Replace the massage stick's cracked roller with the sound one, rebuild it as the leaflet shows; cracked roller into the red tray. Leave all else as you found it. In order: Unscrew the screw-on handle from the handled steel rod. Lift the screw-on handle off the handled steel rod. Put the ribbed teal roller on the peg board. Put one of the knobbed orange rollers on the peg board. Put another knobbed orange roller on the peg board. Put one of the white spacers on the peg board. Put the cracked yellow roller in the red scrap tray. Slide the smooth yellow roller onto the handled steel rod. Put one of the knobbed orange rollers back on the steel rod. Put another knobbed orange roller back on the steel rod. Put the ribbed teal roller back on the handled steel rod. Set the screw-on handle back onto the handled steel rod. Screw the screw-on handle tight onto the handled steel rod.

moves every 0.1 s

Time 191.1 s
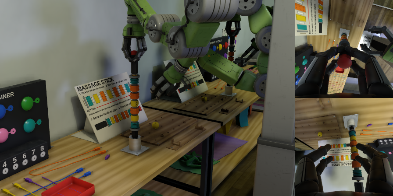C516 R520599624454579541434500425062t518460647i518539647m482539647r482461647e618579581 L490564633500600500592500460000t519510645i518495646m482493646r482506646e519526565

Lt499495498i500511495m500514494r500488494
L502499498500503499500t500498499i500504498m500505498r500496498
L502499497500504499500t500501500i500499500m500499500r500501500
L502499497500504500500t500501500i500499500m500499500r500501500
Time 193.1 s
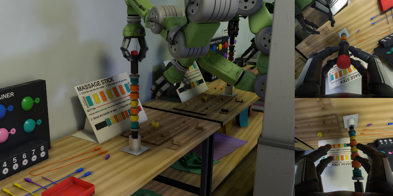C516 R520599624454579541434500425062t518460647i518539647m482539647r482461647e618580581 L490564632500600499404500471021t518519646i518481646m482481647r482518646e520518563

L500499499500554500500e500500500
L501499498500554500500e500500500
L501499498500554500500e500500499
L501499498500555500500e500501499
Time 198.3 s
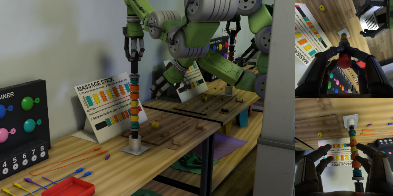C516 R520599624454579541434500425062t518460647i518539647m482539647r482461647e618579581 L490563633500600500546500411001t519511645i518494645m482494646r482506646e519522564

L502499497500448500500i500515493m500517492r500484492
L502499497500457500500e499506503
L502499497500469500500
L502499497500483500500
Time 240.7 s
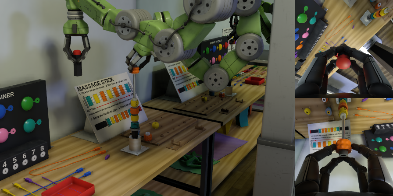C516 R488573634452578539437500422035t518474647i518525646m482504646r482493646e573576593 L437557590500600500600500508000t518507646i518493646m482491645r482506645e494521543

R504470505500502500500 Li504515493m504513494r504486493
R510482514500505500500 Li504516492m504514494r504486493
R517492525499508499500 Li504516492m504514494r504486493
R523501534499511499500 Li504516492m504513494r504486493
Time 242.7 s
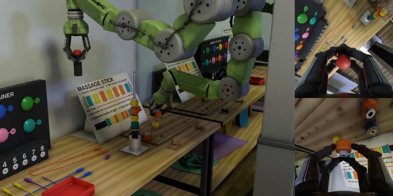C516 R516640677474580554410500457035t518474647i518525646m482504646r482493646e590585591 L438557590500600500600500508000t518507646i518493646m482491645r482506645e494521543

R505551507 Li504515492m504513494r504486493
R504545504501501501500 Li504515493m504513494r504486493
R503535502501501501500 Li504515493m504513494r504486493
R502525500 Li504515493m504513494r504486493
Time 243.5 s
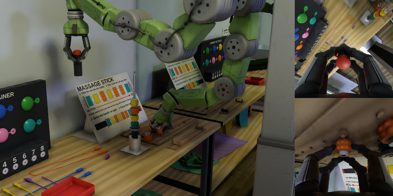C516 R518662680475579556409500459035t518474647i518525646m482504646r482493646e587586594 L438557590500600500600500508000t518507646i518493646m482491645r482506645e494521543

Li504515492m504513494r504486493
Li504515492m504513494r504486493
Rt500505498i500493498m500493497r500507497 Li504515493m504513494r504486493
Rt501500500i500499500m500499500r500501500 Li504515493m504513494r504486493
Rt500499500i500501500m500501500r500499500 Li504515493m504513494r504486493
Rt500499500i500502500m500501500r500499500 Li504516492m504513494r504486493
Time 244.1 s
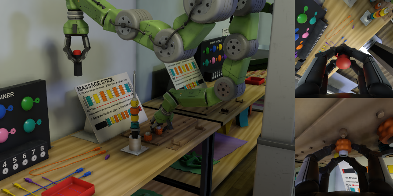C516 R518662680475579556409500459038t519473647i518527647m482505647r482491647e586586594 L438557590500600500600500508000t518507646i518493646m482491645r482506645e494521543

Rt499498500i500502500m500502500r500498500 Li504516492m504513494r504486493
Rt500497500i500502500m500503500r500497500 Li504516492m504513494r504486493
Rt500492500i500508500m500512500r500488500 Li504515492m504513494r504486493
R501500499t500488500i500513500m500523500r500477500 Li504515492m504513494r504486493
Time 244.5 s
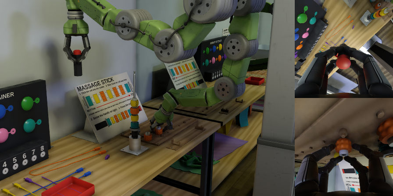C516 R518661680475579556409500459043t518470647i518529647m482508647r482489647e586586594 L438557590500600500600500508000t518507646i518493646m482491645r482506645e494521543

Rt500491500i500510500m500525500r500478500 Li504516492m504513494r504486493
Rt500497500i500504500 Li504515493m504513494r504486493
Rt500502500i500499500 Li504515493m504513494r504486493
Rt500504500i500497500 Li504515493m504513494r504486493
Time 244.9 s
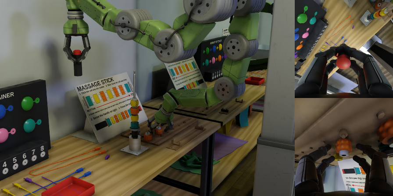C516 R518662680475579556409500459061t518461647i518539647m482533647r482466647e587586594 L438557590500600500600500508000t518507646i518493646m482491645r482506645e494521543

Rt500504500i500496500 Li504516492m504513494r504486493
Li504516492m504513494r504486493
R501494498 Li504516492m504513494r504486493
R501485497 Li504516492m504513494r504486493
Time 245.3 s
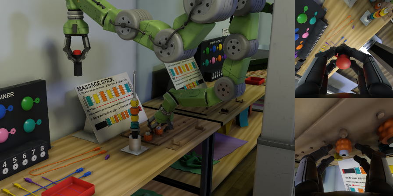C516 R518662680475579556409500459055t518465647i518535647m482534647r482465647e587586594 L438557590500600500600500508000t518507646i518493646m482491645r482506645e494521543

R501474493501499501500 Li504516492m504513494r504486493
R499463486502498501500 Li504516492m504513494r504486493
R498460475503496502500 Li504516492m504513494r504486493
R495461466505493503500 Li504516492m504513494r504486493
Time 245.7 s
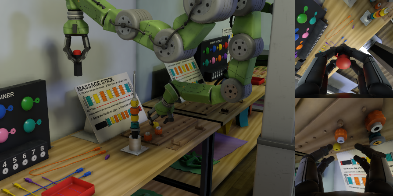C516 R517647674471577557410499456054t518465647i518535647m482534647r482465647e593586587 L438557590500600500600500508000t518507646i518493646m482491645r482506645e494520543

R493465460506491504500 Li504516492m504513494r504486493
R492465458506490505500 Li504516492m504513494r504486493
R492466458506490505500 Li504516492m504513494r504486493
R492465459506490505500 Li504516492m504513494r504486493
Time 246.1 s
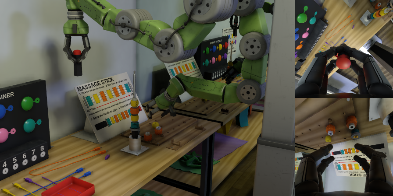C516 R514632656459570559417499444054t518465647i518535647m482534647r482465647e606584580 L438557590500600500600500508000t518507646i518493646m482491645r482506645e494520543

R492466459505490505500 Li504516492m504513494r504486493
R492466458505490505500 Li504516492m504513494r504486493
R492466458506490505500 Li504516492m504513494r504486493
R492466458506490505500 Li504516492m504513494r504486493
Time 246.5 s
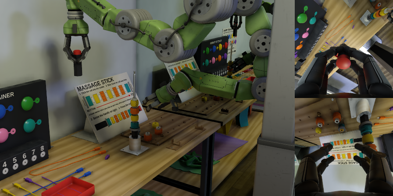C516 R510617639447562557426498433054t518465647i518535647m482534647r482465647e617581579 L438557590500600500600500508000t518507646i518493646m482491645r482506645e494520543

R491467461506490505500 Li504516492m504513494r504486493
R489469466506490505500 Li504516492m504513494r504486493
R486474476504492504500 Li504516492m504513494r504486493
R481480490503495502500 Li504516492m504513494r504486493
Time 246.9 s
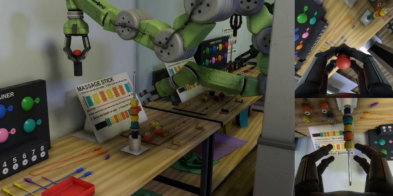C516 R505604625436554554435500424054t518465647i518535647m482534647r482465647e622580585 L438557590500600500600500508000t518507646i518493646m482491645r482506645e494521543

R480486501501497501500 Li504516492m504513494r504486493
R483492506 Li504516492m504513494r504486493
R488496506 Li504516492m504513494r504486493
R495498503 Li504516492m504513494r504486493
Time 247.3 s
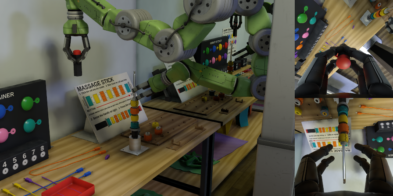C516 R497600627434553553437500422054t518465647i518535647m482534647r482465647e614582585 L437557590500600500600500508000t518507646i518493646m482491645r482506645e494521543

R500498501 Li504516492m504513494r504486493
Li504516492m504513494r504486493
Li504516492m504513494r504486493
R500500499 Li504516492m504513494r504486493
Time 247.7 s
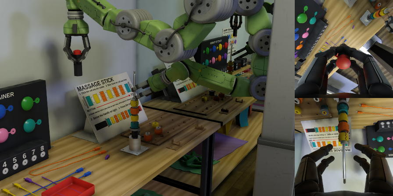C516 R497600627434553553437500422054t518465647i518535647m482534647r482465647e614582584 L438557590500600500600500508000t518507646i518493646m482491645r482506645e494521543

Li504516492m504513494r504486493
Li504516492m504513494r504486493
R501499499 Li504516492m504513494r504486493
R498500501t500506500i500494500m500494500r500506500 Li504516492m504513494r504486493
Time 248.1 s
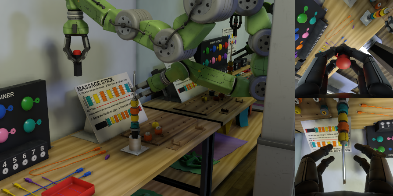C516 R497600627434553553437500422054t518465647i518535647m482534647r482465647e614582584 L437557590500600500600500508000t518507646i518493646m482491645r482506645e494521543

R493503506t500512500i500489500m500489500r500511500 Li504516492m504513494r504486493
R488506510t500503499i500495499m500495499r500505499 Li504516492m504513494r504486493
R485507513t500507498i500489497m500489497r500511497 Li504516492m504513494r504486493
R486507511t500504500i500496500m500496500r500504500 Li504516492m504513494r504486493
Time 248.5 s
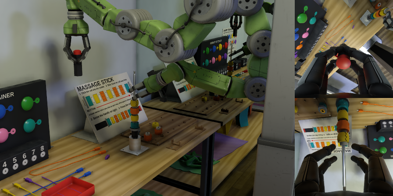C516 R492603631434553553437500422037t518473646i518526646m482525646r482474646e608583584 L438557590500600500600500508000t518507646i518493646m482491645r482506645e494521543

R491504507t500503500i500498500m500497500r500503500 Li504516492m504513494r504486493
R496502503t500505499i500494499m500493499r500506499 Li504516492m504513494r504486493
Rt500501500i500499500m500499500r500501500 Li504516492m504513494r504486493
Rt500504499i500495499m500495499r500505499 Li504516492m504513494r504486493
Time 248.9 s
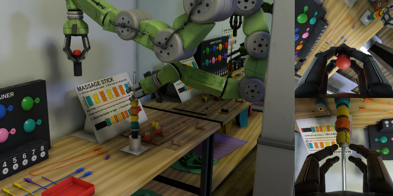C516 R489604633434553553437500422025t518479646i518520645m482519645r482480645e606584584 L437557590500600500600500508000t518507646i518493646m482491645r482506645e494521543

Rt500498501i500503501m500504501r500497501 Li504516492m504513494r504486493
Rr500497501 Li504516492m504513494r504486493
Rt500503501i500498501m500498501r500502501 Li504516492m504513494r504486493
Ri500497501 Li504516492m504513494r504486493
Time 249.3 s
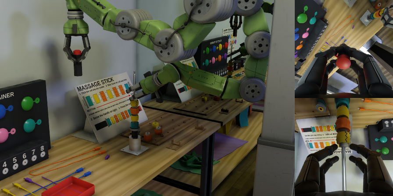C516 R489604633434553553437500422027t518478646i518522646m482521646r482478646e606584584 L438557590500600500600500508000t518507646i518493646m482491645r482506645e494521543

Rt500505500i500496500 Li504516492m504513494r504486493
Rt500505500i500495500m500495500r500504500 Li504516492m504513494r504486493
R501499499t500505500i500495500m500495500r500504500 Li504516492m504513494r504486493
Rt500500499i500500501m500495500r500504500 Li504516492m504513494r504486493
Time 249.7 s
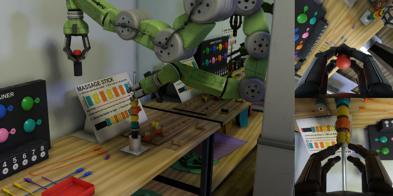C516 R489604633434553553437500422019t518483647i518518647m482516647r482483646e606584584 L438557590500600500600500508000t518507646i518493646m482491645r482506645e494521543

Rt500499499i500501499m500495500r500504500 Li504516492m504513494r504486493
Ri500500499m500495500r500504500 Li504516492m504513494r504486493
Rm500495500r500504500 Li504516492m504513494r504486493
Rm500495500r500505500 Li504516492m504513494r504486493
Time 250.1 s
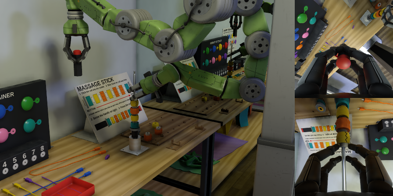C516 R489604633434553553437500422020t518482646i518518646m482509647r482488646e605584584 L437557590500600500600500508000t518507646i518493646m482491645r482506645e494521543

Rm500495500r500505500 Li504516492m504513494r504486493
Rr500505500 Li504516492m504513494r504486493
Rm500499500r500503500 Li504516492m504513494r504486493
Rt500504499i500494498m500494497r500505497 Li504516492m504513494r504486493
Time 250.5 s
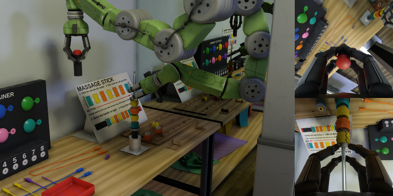C516 R489604633434553553437500422020t518482646i518518646m482506647r482492647e605584584 L438557590500600500600500508000t518507646i518493646m482491645r482506645e494521543

Rt500506498i500491497m500490495r500508496 Li504516492m504513494r504486493
Rt500506498 Li504516492m504513494r504486493
Li504516492m504513494r504486493
Li504516492m504513494r504486493
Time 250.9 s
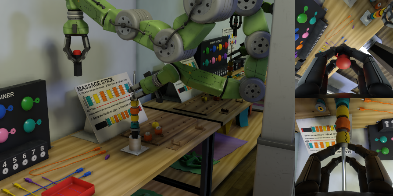C516 R489604633434553553437500422018t518483646i518517646m482505646r482493646e605584584 L437557590500600500600500508000t518507646i518493646m482491645r482506645e494521543

R501496499 Li504516492m504513494r504486493
R501490499 Li504516492m504513494r504486493
R501480499 Li504516492m504513494r504486493
R501468499 Li504516492m504513494r504486493
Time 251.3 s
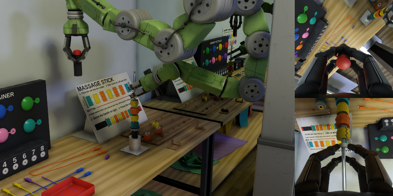C516 R489600633434553553437500422017t518483646i518516646m482505646r482493646e605584585 L438557590500600500600500508000t518507646i518493646m482491645r482506645e494521543

R501458499 Li504516492m504513494r504486493
R500450499 Li504516492m504513494r504486493
R500446499e475499505 Li504516492m504513494r504486493
R501446499e471498506 Li504516492m504513494r504486493
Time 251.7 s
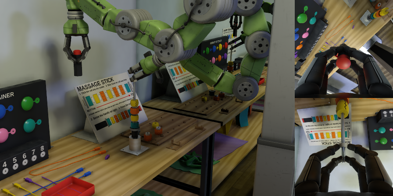C516 R489580633434553553437500422017t518483646i518516646m482505646r482493646e598583586 L438557590500600500600500508000t518507646i518493646m482491645r482506645e494521543

R501455501e471498506 Li504516492m504513494r504486493
R502466505501501500500 Li504516492m504513494r504486493
R506480514501502500500 Li504516492m504513494r504486493
R512490526500504500500 Li504516492m504513494r504486493
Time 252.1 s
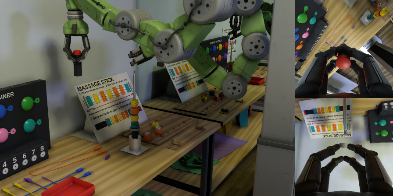C516 R490565636434553554437500423017t518483646i518516646m482505646r482493646e589582588 L437557590500600500600500508000t518507646i518493646m482491645r482506645e494521543

R517500538500506500500 Li504516492m505513494r504486493
R520506545500507500500 Li504516492m505513494r504486493
R519515545500508500500 Li504516492m505513494r504486493
R518526541500508500500 Li504516492m505513494r504486493
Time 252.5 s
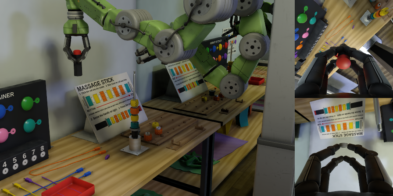C516 R498568655440553560430500429017t518483646i518516646m482505646r482493646e590582589 L438557590500600500600500508000t518507646i518493646m482491645r482506645e494521543

R516536536501507500500 Li504516492m505513494r504486493
R514542531501506500500 Li504516492m505513494r504486493
R513545527500506500500 Li504516492m505513494r504486493
R512546525500506500500 Li504516492m505513494r504486493
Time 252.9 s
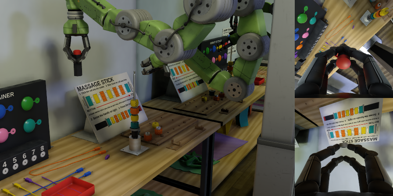C516 R504585669446553565423500436016t518483646i518516646m482505646r482493646e594584587 L438557590500600500600500508000t518507646i518493646m482491645r482506645e494521543

R511547524501507500500 Li504516492m505513494r504486493
R511548524501507501500 Li504516492m505513494r504486493
R511549524500506500500 Li504516492m505513494r504486493
R511548524500506500500 Li504516492m505513494r504486493
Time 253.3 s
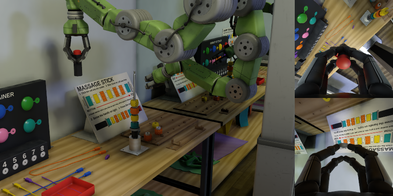C516 R509605681452553570418500443016t518483646i518516646m482505646r482493646e595585586 L438557590500600500600500508000t518507646i518493646m482491645r482506645e494521543

R511548524500506500500 Li504516492m505513494r504486493
R511548523501506500500 Li504516492m505513494r504486493
R510548521501506500500 Li504516492m505513494r505486493
R509550519500506500500 Li505516492m505513494r505486493
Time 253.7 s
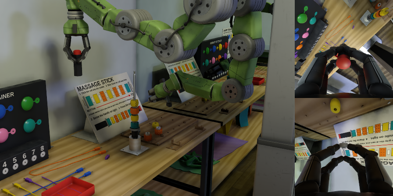C516 R513626692458553574413500451016t518483646i518516646m482505646r482493646e592586589 L438557590500600500600500508000t518507646i518493646m482491645r482506645e494521543

R508550516500504500500 Li505516492m505513494r505486493
R506549512500503500500 Li505516492m505513494r505486493
R504542507 Li505516492m505513494r505486493
R502530502 Li505516492m505513494r505486493
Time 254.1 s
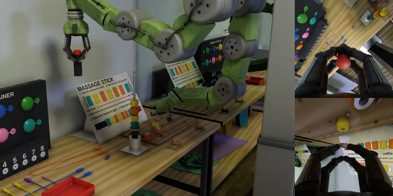C516 R516646698462553576411500455017t518483646i518516646m482505646r482493646e587586595 L438557590500600500600500508000t518507646i518493646m482491645r482506645e494521543

R501517499 Li505516492m505513494r505486493
R500507499 Li505516492m505513494r505486493
Li505516492m505513494r505486493
R500500499 Li505516492m505513494r505486493
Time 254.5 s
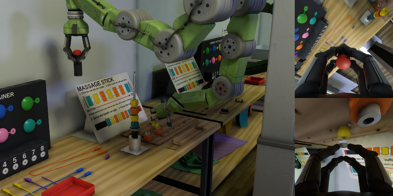C516 R516651699462553576411500455017t518483646i518516646m482505646r482493646e585586597 L438557590500600500600500508000t518507646i518493646m482491645r482506645e494521543

Li505516492m505513494r505486493
Li505516492m505513494r505486493
Li505516492m505513494r505486493
Li505516492m505513494r505486493
Li505516492m505513494r505486493
Li505516492m505513494r505486493
Li505516492m505513494r505486493
R500501500 Li505516492m505513494r505486493
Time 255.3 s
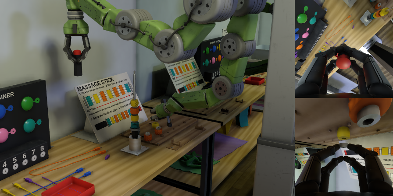C516 R516652698462553576411500455017t518483646i518516646m482505646r482493646e585586597 L438557590500600500600500508000t518507646i518493646m482491645r482506645e494521543

R498505502 Li505516492m505513494r505486493
R498507503 Li505516492m505513494r505486493
R499507501 Li505516492m505513494r505486493
R500504500 Li505516492m505513494r505486493
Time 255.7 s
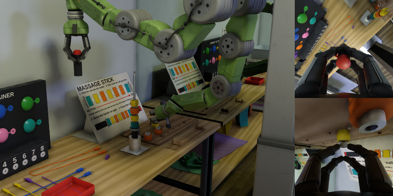C516 R515654700462553576411500455017t518483646i518516646m482505646r482493646e583585599 L438557590500600500600500508000t518507646i518493646m482491645r482506645e494521543

Li505516492m505513494r505486493
Li505516492m505513494r505486493
Li505516492m505513494r505486493
Li505516492m505513494r505486493
Rt500503499i500497499m500496498r500504498 Li505516492m505513494r505486493
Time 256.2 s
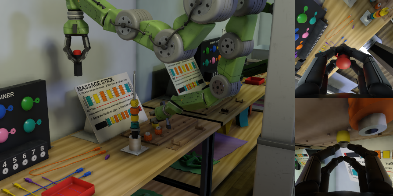C516 R515655700462553576411500455017t518483646i518516646m482505646r482493646e583585600 L438557590500600500600500508000t518507646i518493646m482491645r482506645e494521543

R501498499t500499500i500499500m500499500r500501500 Li505516492m505513494r505486493
Ri500501500m500501500r500499500 Li505516492m505513494r505486493
Rt500498500i500502500m500502500r500498500 Li505516492m505513494r505486493
Rt500498500i500503500m500502500r500498500 Li505516492m505513494r505486493
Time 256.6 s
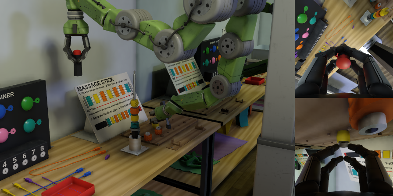C516 R515655700462553576411500455020t518481646i518518646m482507647r482491646e583585600 L438557590500600500600500508000t518507646i518493646m482491645r482506645e494521543

Rt500497500i500503500m500503500r500497500 Li505516492m505513494r505486493
Rt500492500i500509500m500513500r500487500 Li505516492m505513494r505486493
Rt500487500i500514500m500522500r500480500 Li505516492m505513494r505486493
Rt500483500i500518500m500525500r500478500 Li505516492m505513494r505486493
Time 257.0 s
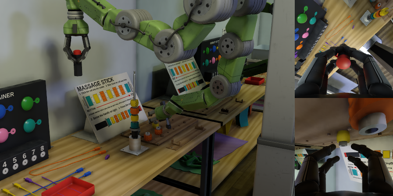C516 R515655700462553576411500455043t518470646i518529646m482522647r482477647e583585600 L438557590500600500600500508000t518507646i518493646m482491645r482506645e494521543

Rt500486500i500515500m500520500r500482500 Li505516492m505513494r505486493
Rt500493500i500508500 Li505516492m505513494r505486493
Rt500499500i500502500 Li505516492m505513494r505486493
Rt500502500 Li505516492m505513494r505486493
Li505516492m505513494r505486494
